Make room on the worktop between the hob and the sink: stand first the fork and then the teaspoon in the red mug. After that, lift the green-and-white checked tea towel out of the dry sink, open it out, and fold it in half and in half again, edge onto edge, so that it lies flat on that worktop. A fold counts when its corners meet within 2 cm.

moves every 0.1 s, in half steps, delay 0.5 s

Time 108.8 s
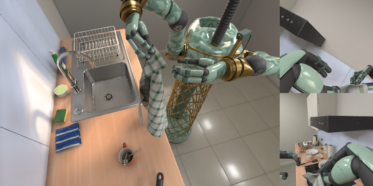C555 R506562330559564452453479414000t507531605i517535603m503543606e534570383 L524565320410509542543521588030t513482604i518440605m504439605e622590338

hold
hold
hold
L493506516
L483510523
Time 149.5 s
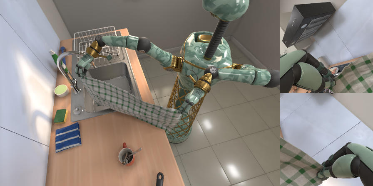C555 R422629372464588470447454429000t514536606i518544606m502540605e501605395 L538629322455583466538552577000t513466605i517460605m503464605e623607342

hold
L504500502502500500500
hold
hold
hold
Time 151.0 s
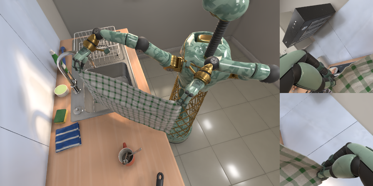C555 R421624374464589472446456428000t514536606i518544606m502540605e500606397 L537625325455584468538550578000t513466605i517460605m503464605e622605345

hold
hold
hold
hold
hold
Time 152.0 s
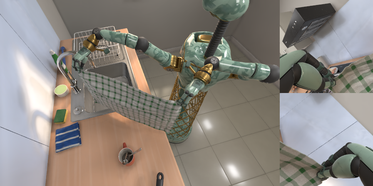C555 R420624374464589472446456428000t514536606i518544606m502540605e500606398 L537625325455584468538550578000t513466605i517460605m503464605e622605345

R494542474494502506500 L492544471500504504500
R490548467492504506500 L488548465500506506500
R488548463490504505500 L488548463500508506500
R488546461490504507500 L488546461502508506500
R488546461490504507500 L486546459502508506500
R488546461490504507500e481532481 L487546457500508506500
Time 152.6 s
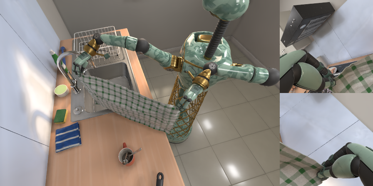C555 R419631370461587470446452430000t514536606i518544606m502540605e500607394 L535632320453583469538551577000t513466605i517460605m503464605e621609341

R486546459490504507500 L486546459500506506500
R486546459490504507500 L486546459500506506500
R486546459490504507500 L485546457500508506500
R488546459490504507500 L487546457500508508500
R488546459490504507500 L486546459502506508500
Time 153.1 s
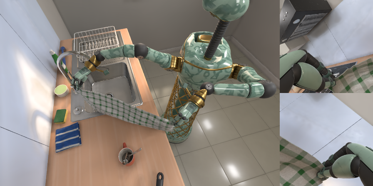C555 R414645358455581464447442438000t514535606i518544606m502540605e497611389 L530645308447580473542552574000t513466605i517460605m503464605e621619334

R488546459490502507500 L486546459502506506500
R488544461490502505500 L486546459500508506500
R490542463490504505500 L488544463500508506500
R494538468492504506500 L490538467500506506500
R497528476494502506500 L493530476
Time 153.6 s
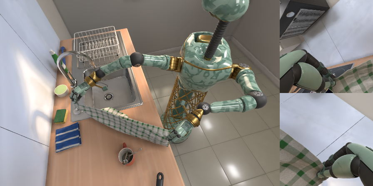C555 R408658345448574458449433446000t514535606i518544606m502540605e492622386 L525658296440577478543554572000t513466605i517460605m503464605e618632330

R501518486494502504500 L497520484500502502500
R508508496 L502508496
L506502504
R514496505
hold
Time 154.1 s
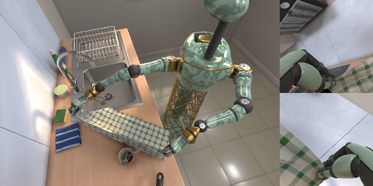C555 R403669335443568454451427453000t514535606i518544606m502540605e488639382 L520669285436574482545556569000t513466605i517460605m503464605e611643331

hold
hold
hold
L508500506
L509500509
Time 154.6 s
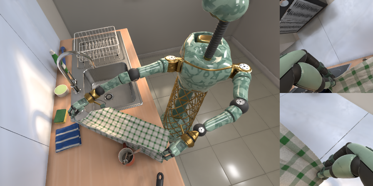C555 R402671334442567453451426455000t514535606i518544606m502540605e488642382 L520670284435574482545556569000t513466605i517460605m503464605e609643331

L509502509
hold
hold
hold
hold
R513500515500498500500 L511506517498500500500
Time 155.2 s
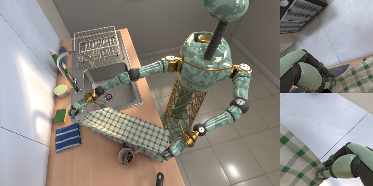C555 R402671334442567453451426454000t514535606i518544606m502540605e488642382 L520670284435574482545556569000t513466605i517460605m503464605e610644331

R519506525 L514512529
R524510540500498500500 L520516541496498502500e521538491
R525514548500496500500 L523518549492496502500e524546493
R525518554502494498500 L523520553492496502500
R525520556502494498500 L523522557492496502500
R525524556500494498500 L521526557492494500500
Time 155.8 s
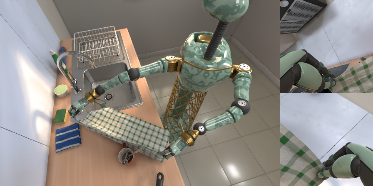C555 R403672336443567453451426454000t514535606i518544606m502540605e488640383 L521672286435574481545557569000t513466605i517460605m503464605e613645330

R523526551502494498500 L521528555490494499500
R521530549502494496500 L521532551490494501500
R521532549502494496500 L521536549490494501500e499544512
R521534547502492498500 L519540547488494501500e495548516
R519538543502492498500 L517540545486494501500e491546519
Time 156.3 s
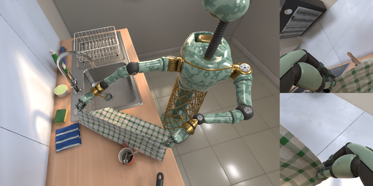C555 R408678350446568451453427451000t514535606i518544606m502540605e487635389 L526678300436571472541563566000t513466605i517460605m503464605e621656329

R518542541502492496500 L517544543488492501500
R518544539502492496500 L516548539488492501500
R518546533500492498500e496550528 L514552535488494499500e489520513
R516548529500494498500e501556524 L514552531490494499500e486538525
R513542523502494498500 L511548523490494501500
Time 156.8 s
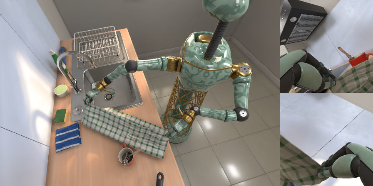C555 R412688362451570449455429446000t514535606i518544606m502540605e485640395 L531688313437567460536570561000t513466605i517460605m503464605e622668332

R511536519502494498500 L509544519492496500500
R511532515 L507536514494496500500
R511528511502498498500 L508530508496496500500
R512520507 L506520506498498500500
L504508504
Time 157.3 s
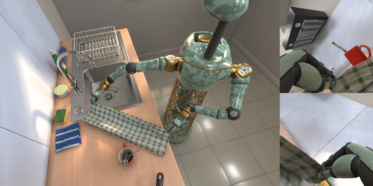C555 R415701371456572446457431442000t514535606i518544606m502540605e484653403 L534701322440561449532577555000t513466605i517460605m503464605e620679339

R508498500500500500500
R508496500
hold
hold
L502500500
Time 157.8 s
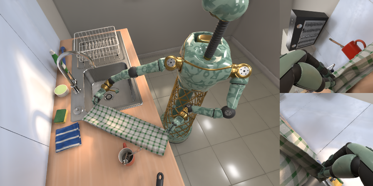C555 R416708373458573446457432441000t514535606i518544606m502540605e486662404 L535708324441560446531579553000t513466605i517460605m503464605e619682342

L500498498
L500498498
L502498498
hold
hold
hold
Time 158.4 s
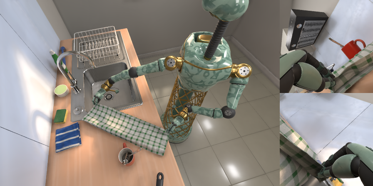C555 R416708373458573446457432441000t514535606i518544606m502540605e486663404 L535708323441560446531579554000t513466605i517460605m503464605e618682342

R510504505 L504506506
R513512509 L505512510
R515514509 L505514512
R513512509 L505512512
R512506505 L506508508
hold
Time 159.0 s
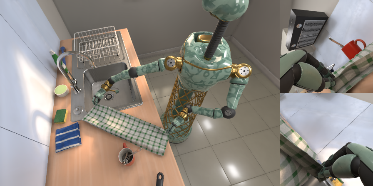C555 R416709373458573446457432441000t514535606i518544606m502540605e487664404 L535708323441560446531579554000t513466605i517460605m503464605e618682342

hold
hold
hold
Rm501495497 Lt502480491i499513494m502505497
Rt501517494i499490496m501501499 Lt502487494i500506497m501499498
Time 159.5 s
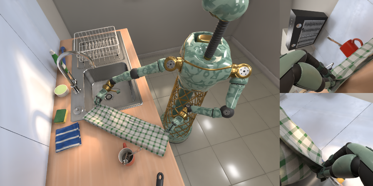C555 R417713375458573446457432441000t514535606i518544606m502540605e488668406 L535711325441560446531579553000t513466605i517460605m503464605e618684343

Rt500499498i500505500m500510500 Lt500502498i501493500m500488500
Rt499487499i500512500m501517501 Lt500512500i501485501m500482501
Ri500514500m501516501 Lt500514501i500482501m500483501
Rt500485499i500511499 Li499487500m501488500
Rt500493500i500504499m500503500 Lt500505500i499494500m501495500
Rt500497500 Lt500501500i500499500
hold
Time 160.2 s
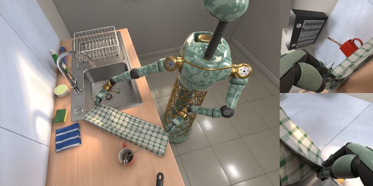C555 R417713375458573446457432441000t513535605i518547606m503546604e488668406 L535711325441560446531579553000t513467604i518457605m503457604e618684343

hold
hold
hold
hold
hold
hold
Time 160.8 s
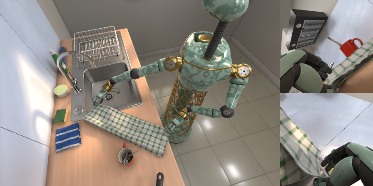C555 R417713375458573446457432441025t513521605i518558605m503558605e488668406 L535711325441560446531579553024t513479605i518442605m504442605e618684343

R513492513t500496500i500504500m500504500 L507496512t500504500i500496500m500496500
R519490523t500489500i500511500m500511500 L513494525t500508500i500492500m500492500
R520484531 L516490533
R522478535 L518484537e506508508
R520470531 L516476531
R517464523 L515470525
R515464519e493458512 L511466521
R515466515 L509466517
R513464511 L507468512
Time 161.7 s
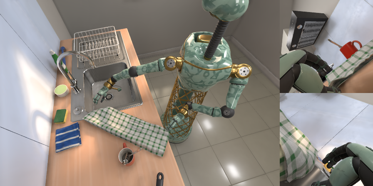C555 R420710382458573446457432441045t513511605i518568605m503568605e486661406 L538709332441560446531579554039t513486605i518435605m504435605e620685344

R511460511 L507466510
R509462511 L507468512
R509466511 L507470512
R508476508 L506478508
R506488504
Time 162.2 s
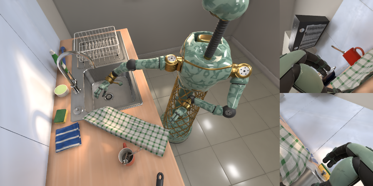C555 R423702387458573446457432441046t513510605i518569605m503569605e484650407 L540700337441560446531579554040t513487605i518434605m504434605e621684343

L502498502
L502500502
hold
hold
hold
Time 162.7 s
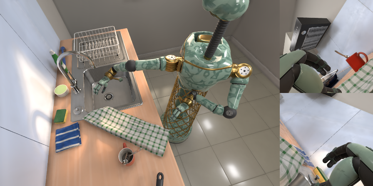C555 R423695389458573446457432441046t513510605i518569605m503569605e484647402 L541694339441560446531579554040t513487605i518434605m504434605e620682342

R506496500
hold
R504496498
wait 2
R508496496500504496500 L506498498
R511496491501508490500 L510498493
R515494483501514484500 L515498485500498500500
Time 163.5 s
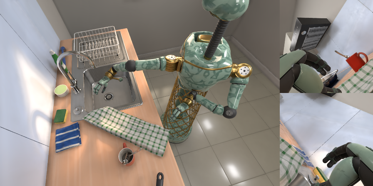C555 R424695389458573446457432441046t513510605i518569605m503569605e484646402 L541694339441560446531579553040t513487605i518434605m504434605e620682342

R517490479503520480500 L519498479500498498500
R520488475503522476500 L522498475500498498500e518496493
R520488473504524474500 L524496475500496498500
R520488473504526474500 L524496475502496498500
R520490473504526474500 L522498475502498498500
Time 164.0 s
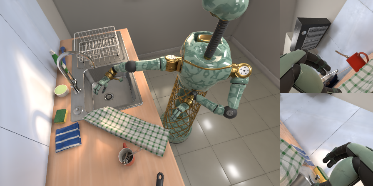C555 R424694387460575448451434443046t513510605i518569605m503569605e484643396 L542694338441560446531579554040t513487605i518434605m504434605e622681341

R520490473504526474500 L522498475500498498500
R520490473504524474500 L524496475500496498500
R522490471504524472500 L523498477502496498500
R526492470504526472500 L524496475502496498500
R530492466504526474500 L528496474500496496500
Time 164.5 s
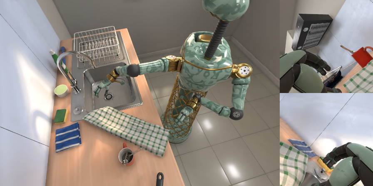C555 R429692380468586459425451455046t513510605i518569605m503569605e491633379 L548693330444562445531577555040t513487605i518434605m504434605e629679338

R536494462506526474500 L532496472500496496500
R547496457506526474500 L538496466502496496500
R557496451505526476500 L542496460504494496500e542482497
R569498446507526480500 L551496457504492496500
R580502443507524482500 L557494455504490494500
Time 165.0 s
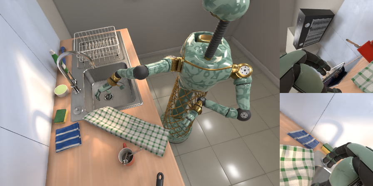C555 R435690371483594469407475475046t513510605i518569605m503569605e502624368 L554692323447564444531576557040t513487605i518434605m504434605e635675335

R588506443507518488500 L557494455504490494500
R589510445508514492500 L557494457506492494500
R591512445508510496500 L552494463506492494500
R591512447508508498500 L546494469504492494500
R591514449508508498500 L546496469504492494500e533484512
